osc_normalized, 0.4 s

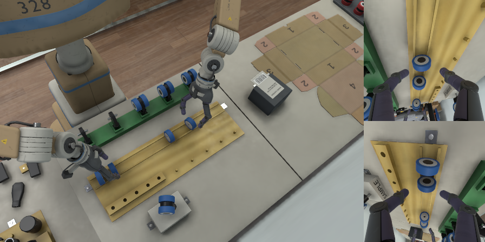R 424 -91 64, 17 37 -91, -98 2 -17, 66, tips 0 -42 146, 0 41 146. L 424 239 65, 22 -34 -91, 97 16 17, 66, tips 0 41 146, 0 -41 147. Base. Camera 746 -135 942, -33 34 -88, 58 81 9

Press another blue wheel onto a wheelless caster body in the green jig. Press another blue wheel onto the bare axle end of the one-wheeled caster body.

[0.003, 0.000, -0.178, -0.007, -0.002, 0.000, 0.18, 0.000, 0.032, 0.000, 0.000, -0.029, 0.000, 0.001, 0.000, -0.178, 0.000, 0.000, 0.000, 0.18, 0.000, -0.030, 0.000, 0.000, 0.029, 0.000, 0.000, 0.000, 0.000]
